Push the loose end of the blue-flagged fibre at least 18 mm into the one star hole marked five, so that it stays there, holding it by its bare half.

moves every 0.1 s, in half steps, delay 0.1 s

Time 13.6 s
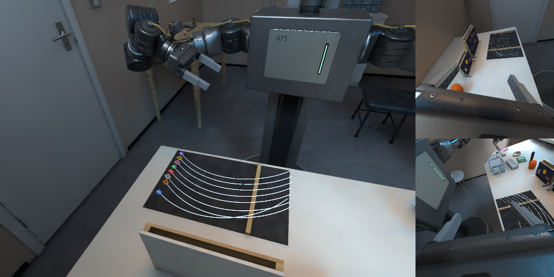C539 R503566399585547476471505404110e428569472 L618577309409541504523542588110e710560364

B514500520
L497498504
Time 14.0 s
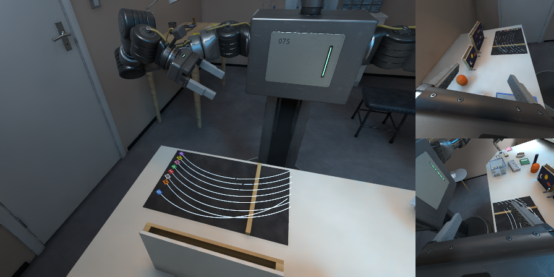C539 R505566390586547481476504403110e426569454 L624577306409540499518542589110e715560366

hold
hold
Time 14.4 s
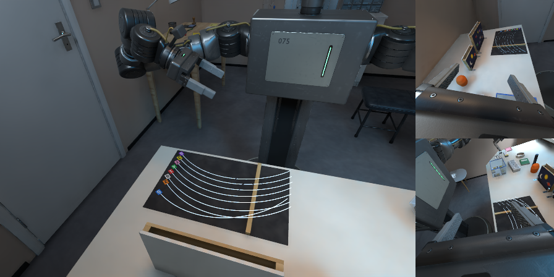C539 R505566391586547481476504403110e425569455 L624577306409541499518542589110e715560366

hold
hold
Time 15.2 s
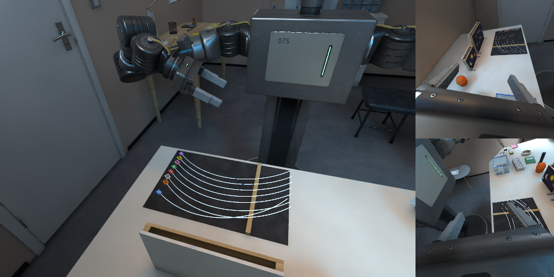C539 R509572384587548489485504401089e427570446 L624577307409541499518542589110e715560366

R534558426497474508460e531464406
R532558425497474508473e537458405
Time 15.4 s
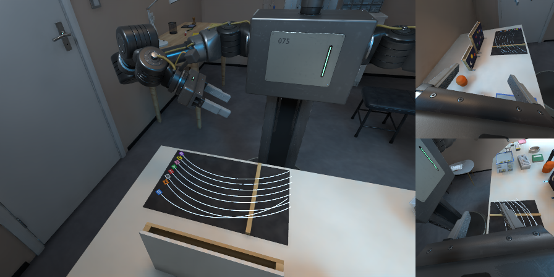C539 R512577376586550497495503400060e430568436 L624577306409541499518542589110e715560366

R533558425496472506500e546454400
R533560425496472506500e557452401
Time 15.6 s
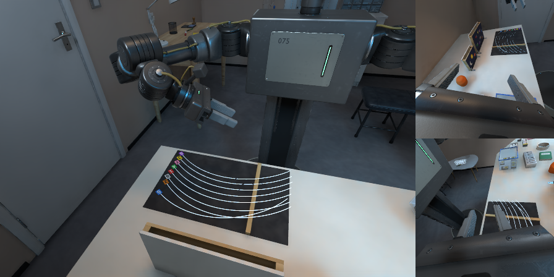C539 R515583369585552504504502400040e433563427 L624577307409541499518543589110e715560366

R533558425496474509500e563446398
R533560425496474509500e580446396
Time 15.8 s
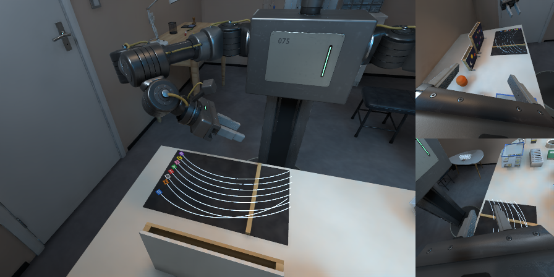C539 R519589362583554512514501401040e439559417 L624577306409541499518542589110e715560366

R532558423496474509500e597442395
R532562423497474508500e610444394
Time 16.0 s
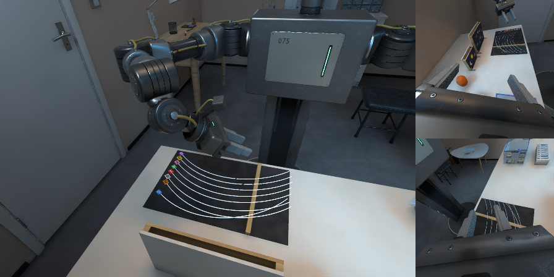C539 R522595355581556519523500403040e446554407 L624577307409541499518543589110e715560366

R532564425496478506500e619450408
R531568428498482505500e618472419
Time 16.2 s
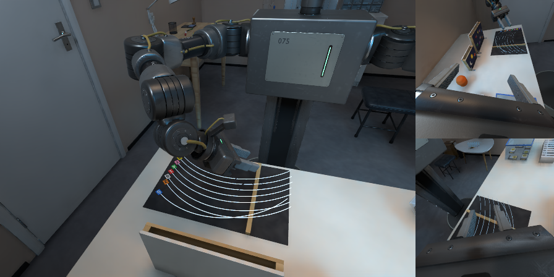C539 R525601347577558526531500405040e457548397 L624577306409541499518542589110e715560366

R529568434497488504500e604502436
R523568443e581530452
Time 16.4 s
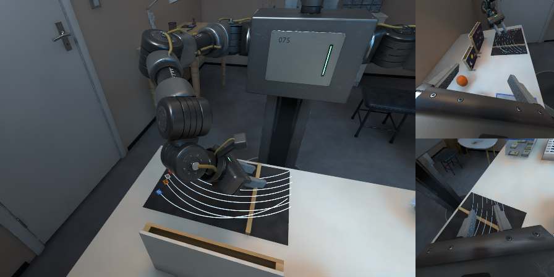C539 R528607340575560530537500407040e469544389 L624577306409541499518543589110e715560366

R520560452e565542465
R515548463e552542474
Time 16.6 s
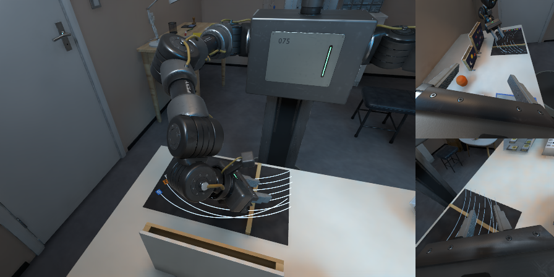C539 R530614335574560531538500408040e478546383 L624577306409540499518542589110e715560366

R514534475e538534483
R509518487e519518493
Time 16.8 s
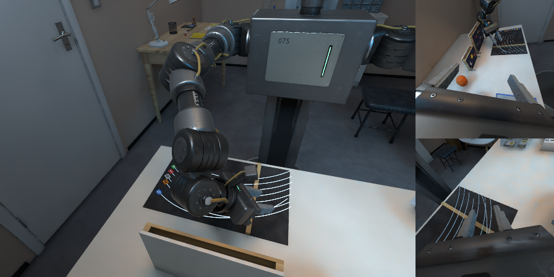C539 R532618331574560531538500408040e484551381 L624577306409541499518542589110e715560366

R504508495e505508497
Re496500502
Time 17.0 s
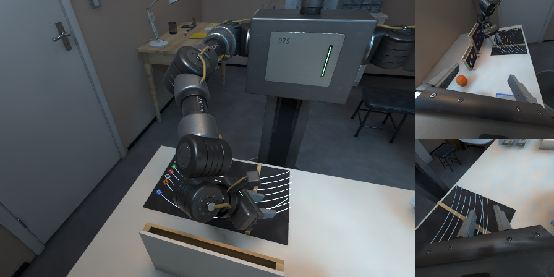C539 R533619330574560530538500408040e487553380 L624577306409541499518542589110e715560366

hold
hold
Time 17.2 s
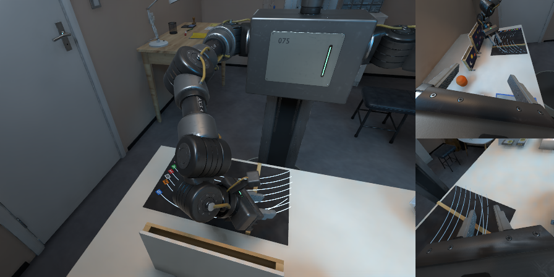C539 R532620330574560530538500407040e486553380 L624577307409541499518542589110e715560366

R500500500
R505502504498498501469
R515504512496494500500
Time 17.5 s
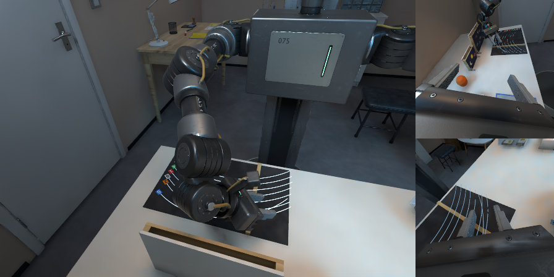C539 R533620330574560530538500407040e486553380 L624577306409541499518542589110e715560366

R532508524491490500500
R546512533487486500500
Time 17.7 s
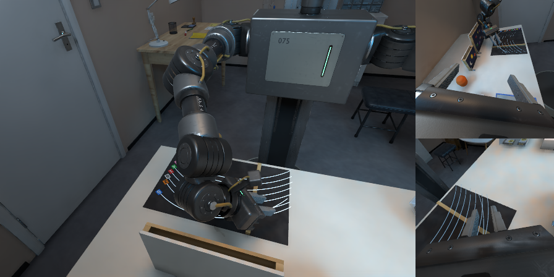C539 R534620331573561531539499408020e486553380 L624577306409541499518542589110e715560366

R552512536485484501500
R551512534487484500500
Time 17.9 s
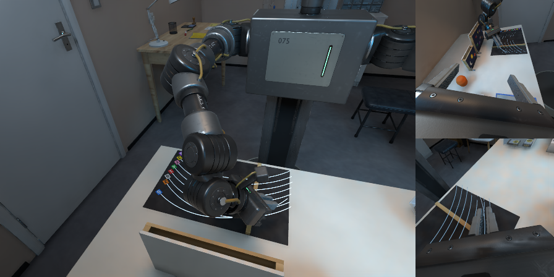C539 R538621334572562531543495410008e484552381 L624577306409541499518542589110e715560366

R545514531488486499500
R538522526490488498500
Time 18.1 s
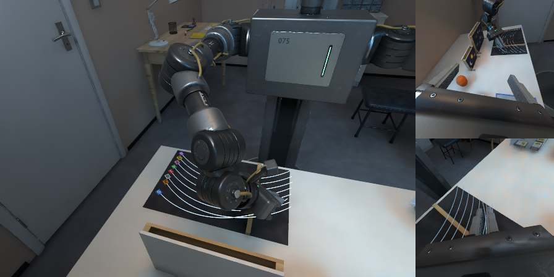C539 R543622338570564532548491413008e483551381 L624577307409540499518542589110e715560366

R523526518493494499500
R512528510
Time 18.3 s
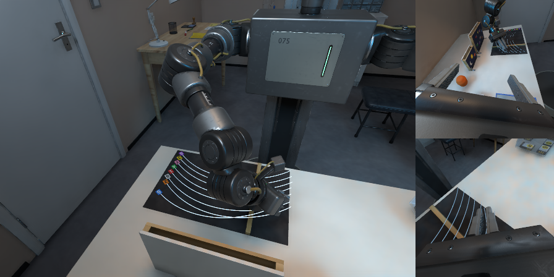C539 R547624340569564533552487415008e482552381 L624577306409540499518542589110e715560366

R504526503
R500522500500498500500
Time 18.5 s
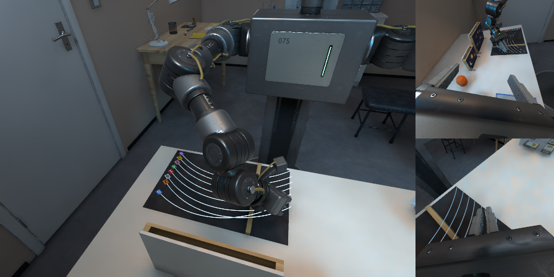C539 R548627342569565533553486416008e482553381 L624577306409541499518542589110e715560366

R500514500
R500506500
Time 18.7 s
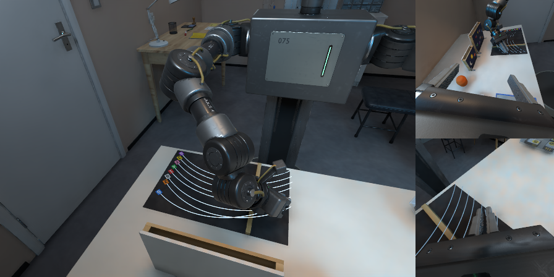C539 R549630342569565533553486416008e483555381 L624577306409541499518542589110e715560366

hold
R498500501
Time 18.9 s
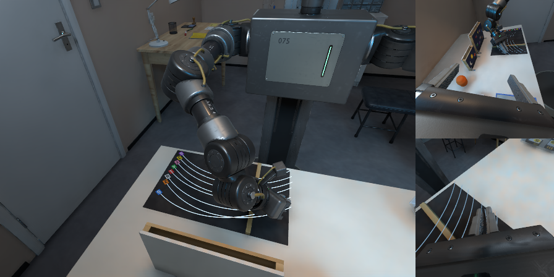C539 R549630342569565533553486417008e484555381 L624577306409541499518542589110e715560366

R498500501500502500491
hold
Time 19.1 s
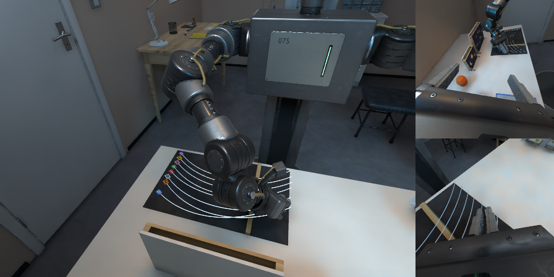C539 R549630342569565533553486417008e484555381 L624577307409541499518542589110e715560366

R500500500500500500500
hold
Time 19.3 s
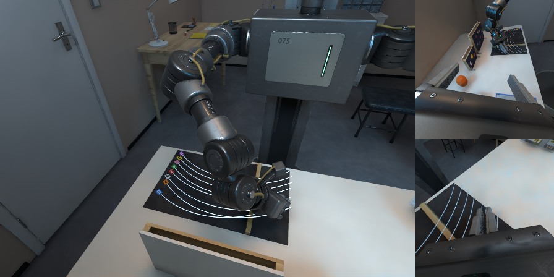C539 R548630342569565533553486416001e483556381 L624577306409541499518542589110e715560366

hold
hold
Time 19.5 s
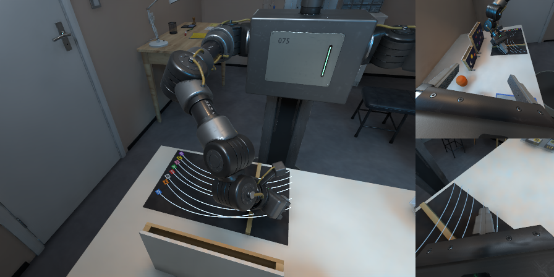C539 R548630342569565533553486416000e483555381 L624577307409541499518542589110e715560366

hold
R498484501
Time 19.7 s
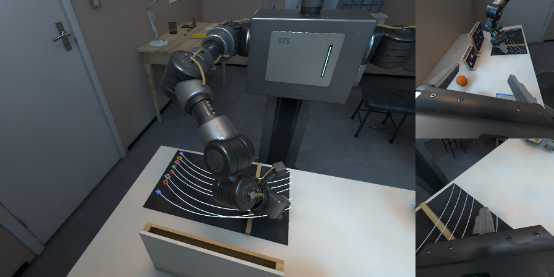C539 R549630342569565533553486416000e483555381 L624577306409541499518542589110e715560366

R499470498
R497460481500506500500
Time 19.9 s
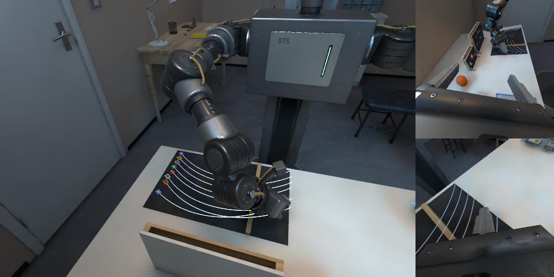C539 R548629342569565533553486416000e483555381 L624577306409541499518542589110e715560366

R493466463500512500500
R488484446500518500500
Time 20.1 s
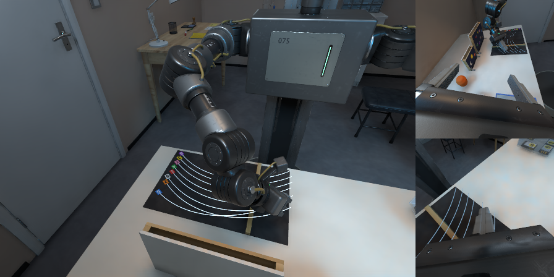C539 R548625339569565531551486415000e483553381 L624577307409540499518543589110e715560366

R489508443500518500500
R493526461500514500500
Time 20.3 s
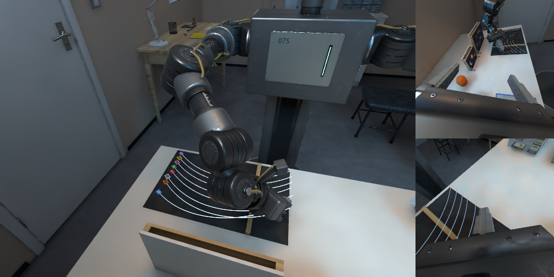C539 R547624334571565527546486412000e484552381 L624577307409541499518543589110e715560366

R498530483
R499522498
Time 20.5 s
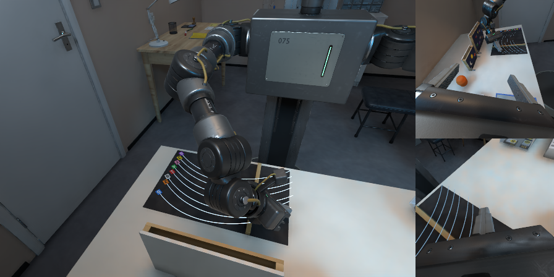C539 R546627330572565524542487410000e486555380 L624577306409541499518542589110e715560366

hold
hold
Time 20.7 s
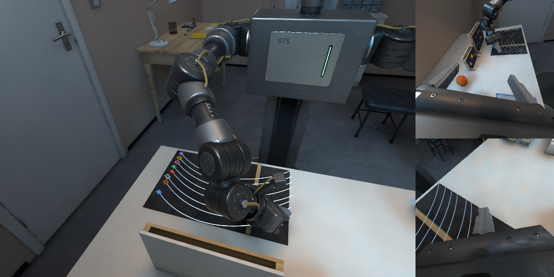C539 R546628330572565524542486410000e486557379 L624577306409541499518542589110e715560366

hold
R500500500500500500512
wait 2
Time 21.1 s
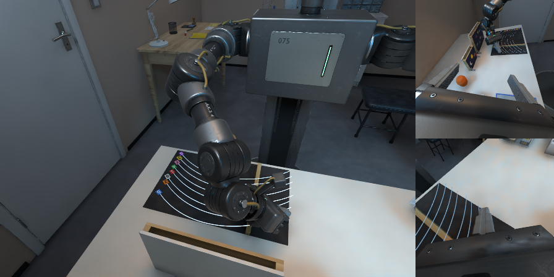C539 R546628330572565524542486410000e486557380 L624577306409541499518542589110e715560366

hold
R501496502
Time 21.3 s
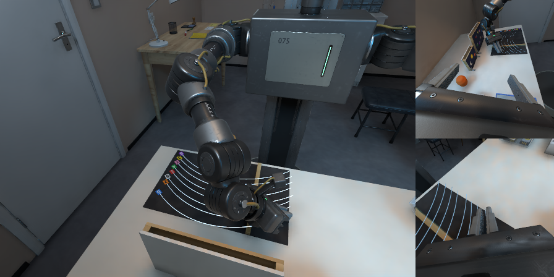C539 R546628330572565524542486410012e486557380 L624577306409541499518542589110e715560366

R498480501
R489460497500502500500
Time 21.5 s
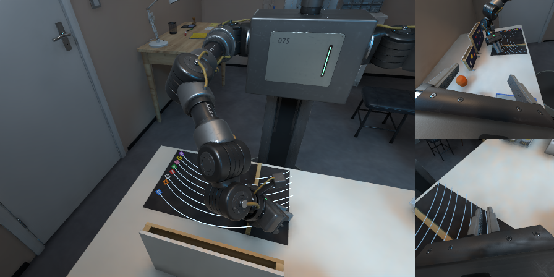C539 R546628330572565524542486410012e486557380 L624577306409541499518542589110e715560366

R462454483500508500500
R437460474500514500500
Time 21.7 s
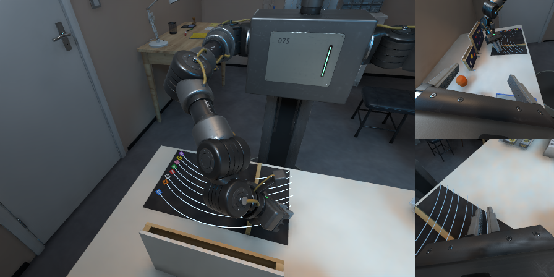C539 R546625330572565524542486410012e485554380 L624577306409541499518542589110e715560366

R430474473500516500500
R446484478500512500500
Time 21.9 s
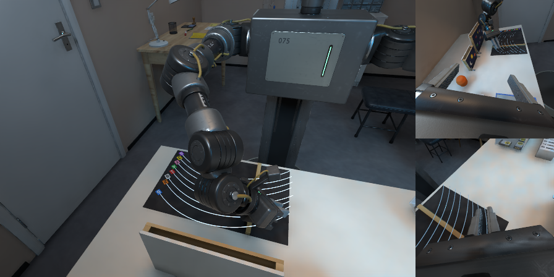C539 R540621328573565520538486408012e483552381 L624577307409540499518543589110e715560366

R469492489
R488496495500502500500
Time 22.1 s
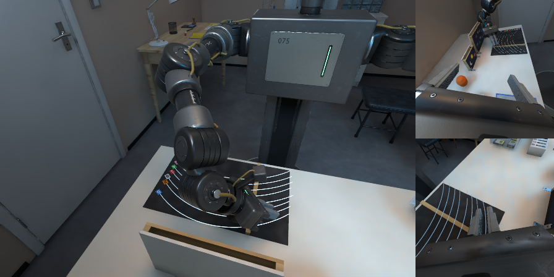C539 R534619325574565517533486407012e480551382 L624577306409541499518542589110e715560366

hold
hold
